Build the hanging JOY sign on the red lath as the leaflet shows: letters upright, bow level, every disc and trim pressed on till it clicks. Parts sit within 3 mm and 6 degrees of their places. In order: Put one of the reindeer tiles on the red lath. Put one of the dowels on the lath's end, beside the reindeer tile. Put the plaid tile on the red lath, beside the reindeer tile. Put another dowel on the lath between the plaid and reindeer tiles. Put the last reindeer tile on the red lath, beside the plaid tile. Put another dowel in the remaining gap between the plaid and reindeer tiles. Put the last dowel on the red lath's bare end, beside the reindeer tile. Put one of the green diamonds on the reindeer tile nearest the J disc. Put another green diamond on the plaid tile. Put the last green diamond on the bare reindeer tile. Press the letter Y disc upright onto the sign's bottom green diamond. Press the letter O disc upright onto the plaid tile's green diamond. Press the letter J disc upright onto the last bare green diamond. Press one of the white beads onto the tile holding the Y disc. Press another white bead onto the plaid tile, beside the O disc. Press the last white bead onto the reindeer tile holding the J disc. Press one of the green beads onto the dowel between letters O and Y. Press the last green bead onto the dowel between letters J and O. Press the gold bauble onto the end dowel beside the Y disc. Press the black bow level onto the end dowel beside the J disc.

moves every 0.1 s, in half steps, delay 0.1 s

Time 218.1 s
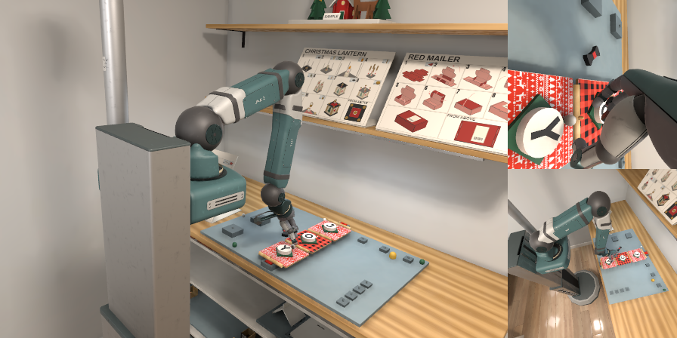C518 R545657551540590483518510598044t516507621i515590624m506543574e521516530

R565474606503544541500t500499501
R564484608504546537500t499499501
R562490607506546533500
R562494607508548527500t499499500
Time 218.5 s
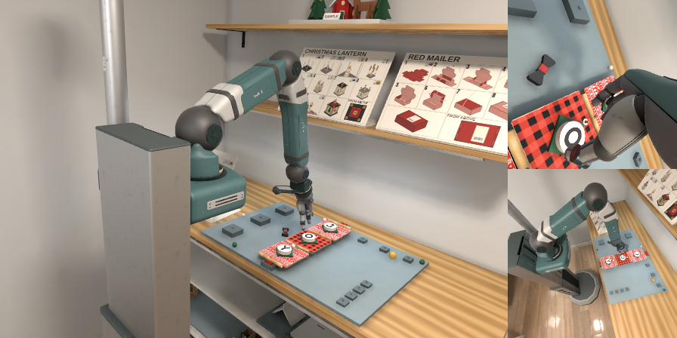C518 R557653572507597478544516588048t516504625i515590626m506543574e520517531

R562498607509548526500
R562504604511548522500
R560510603513546519500
R559520600516546516500
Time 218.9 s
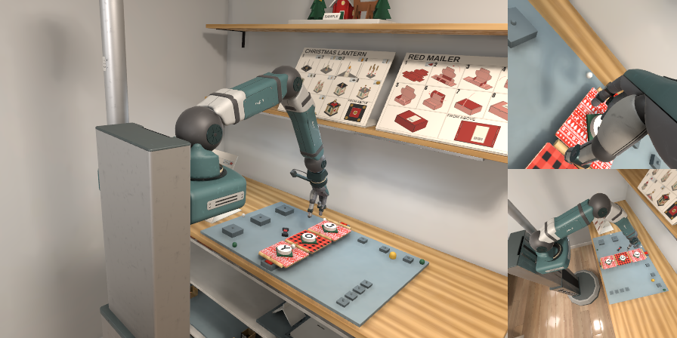C518 R569653594483598486568522570048t515504624i515590626m506543574e523532535

R554528591514542515500
R534522556510526507500
R514510522506510502500
hold
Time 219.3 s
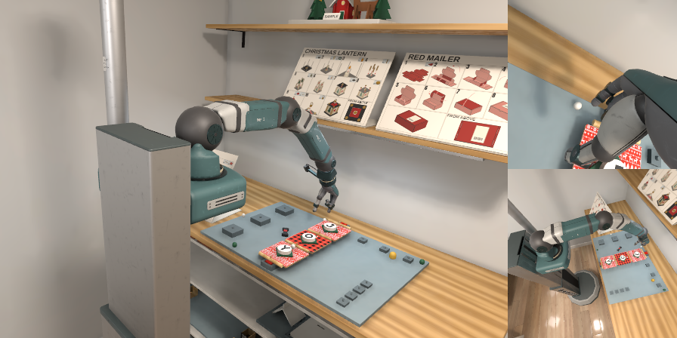C518 R577657610472596498581524554048t515504624i515590626m506543574e523549537

hold
R501500498
hold
R501512498
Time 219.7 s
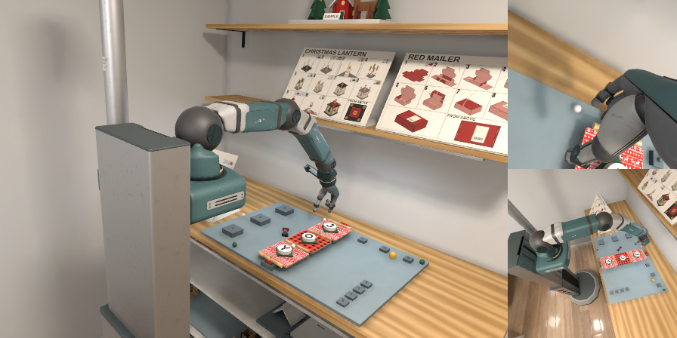C518 R577657610473596499581523554048t515504624i515590626m506543574e523548537

R500534497
R500546497
R500540500
R500528500
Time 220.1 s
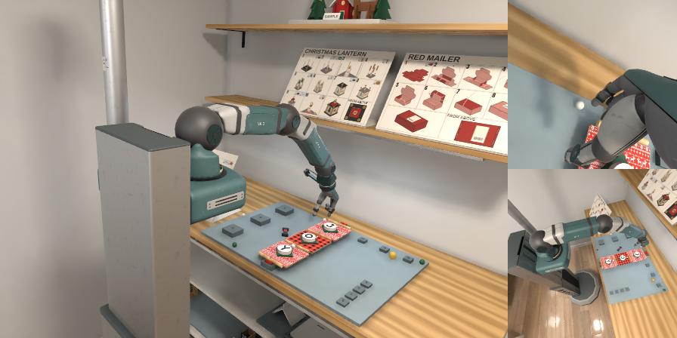C518 R577663610473596499581523554048t515503624i515590626m506543574e523556537

R500520500
R497512500
R491506503500498500500
R484502506
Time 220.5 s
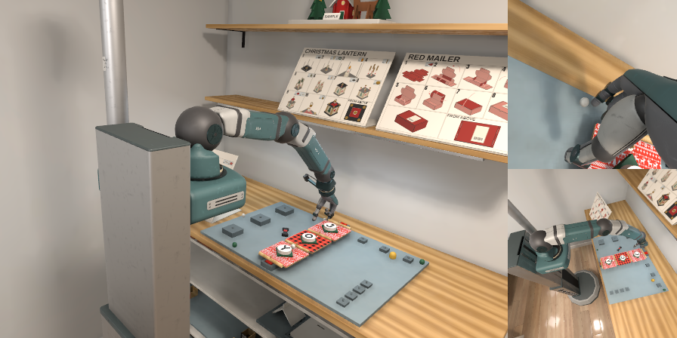C518 R577667610473596499581523554048t515503624i515590626m506543574e523559537

R481500506500498500500
R481500506500496500500
R483498507
R483500507500498500500
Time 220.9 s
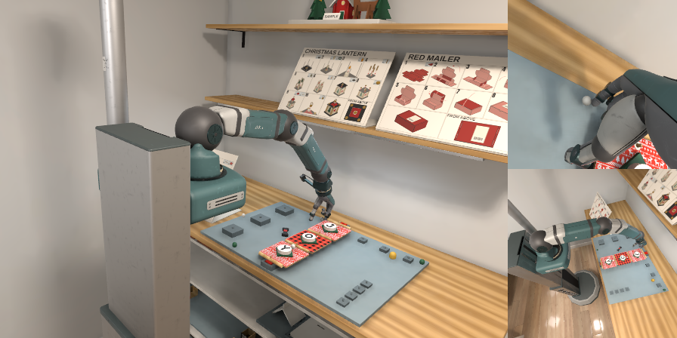C518 R573667611473596498580523556048t515503624i515590626m506543574e522557539

R483500507500498500500
R487496505
R497490500
R503480500
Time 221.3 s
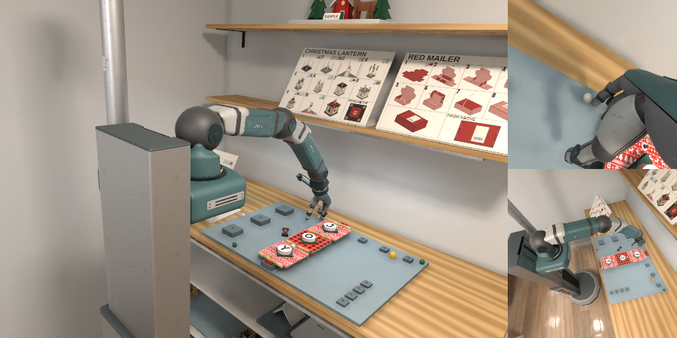C518 R570667612473596498579523557048t515503624i515590626m506543574e521555539

R503468500
R505468503498488496500
R508484510491468489500
R513496516487454484500
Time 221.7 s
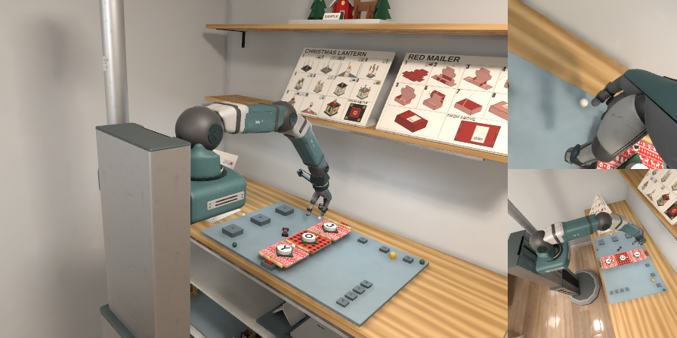C518 R572661612475597496576522561048t515503624i515590626m506543574e521552539

R513502519487448481500
R512504518489446478500
R510504517491446474500
R510502517495448472500
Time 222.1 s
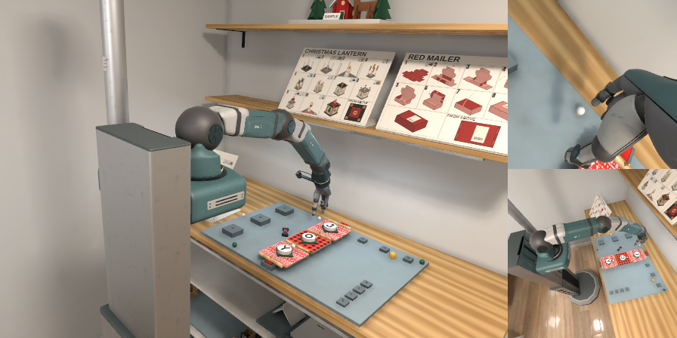C518 R575662616494598481552519583048t515503624i515590626m506543574e519560540

R511504515496450471500
R511504512498450467500
R509504511498452464500
R509502511502454462500
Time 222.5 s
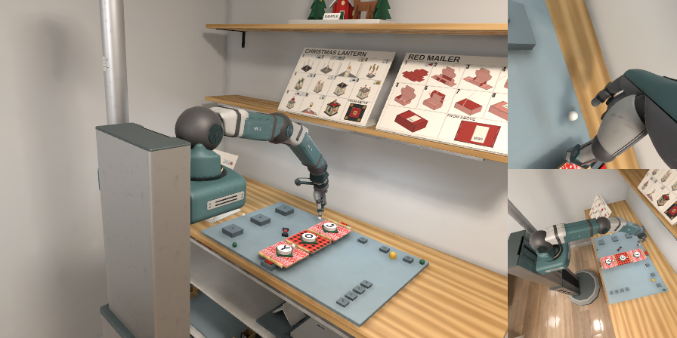C518 R578662619524595481522514597048t515503624i515590626m506543574e518559541

R508504510503458461500
R505506506504468466500
R503502502503484482500
hold
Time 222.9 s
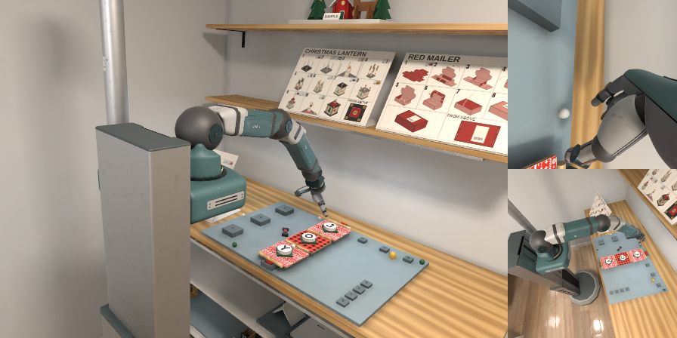C518 R581663621550586492499509600048t515503624i515590626m506543574e518557541

hold
R500500500500500500500
Rt501504496i500494492
Rt501510488i500490485
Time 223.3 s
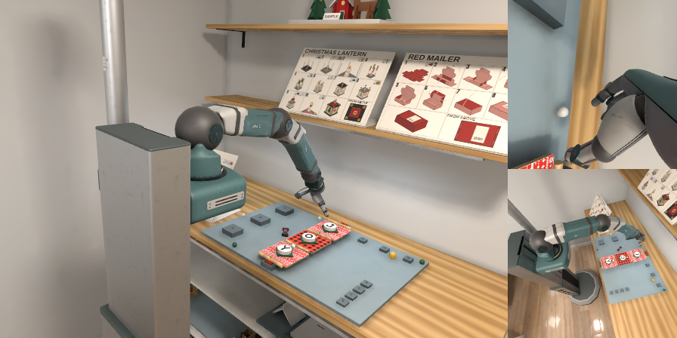C518 R581663621550586493499509600046t515505624i515588625m506543574e518557541

Rt501511483i501490483
Rt500509486i501491489
Rt500510493i501490496
Rt500510497i501490499
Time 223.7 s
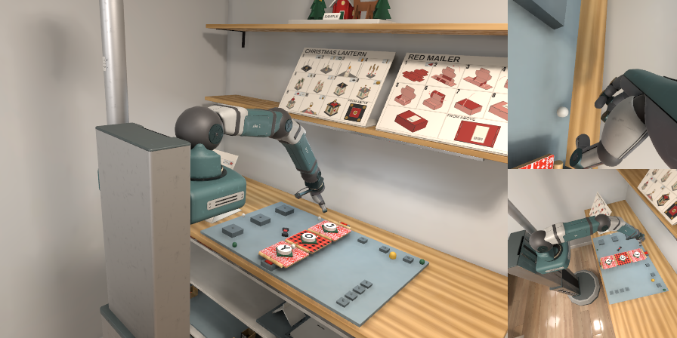C518 R581663621550586493499509600025t516518607i516574608m506543574e518557541

Rt501504499i501495500
Rt500501500i500497500
Rt500499500
Rt500501500
